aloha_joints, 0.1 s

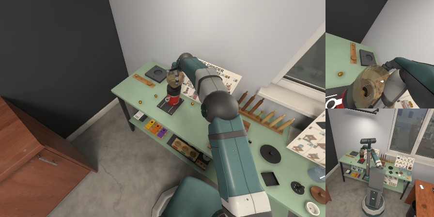R joints -45 59 50 31 1, 601 565 261, 3 4 -100, 72 70 5, 96, tips 15 -22 117, 21 108 123, 4 103 126. Torso joints 719. Base. Head 37 54. Camera -1 217 861, 47 35 -81, 60 -80 0
[-0.786, 1.033, 0.870, 0.544, 0.017, 1.00, 0.015, -0.022, 0.117, 0.021, 0.108, 0.123, 0.004, 0.103, 0.126, 0.719, 0.000, 0.000, 0.000, 0.637, 0.948]

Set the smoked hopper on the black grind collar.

[-0.787, 1.038, 0.880, 0.528, 0.017, 1.00, 0.014, -0.022, 0.116, 0.021, 0.107, 0.123, 0.004, 0.103, 0.126, 0.719, 0.000, 0.000, 0.000, 0.637, 0.948]
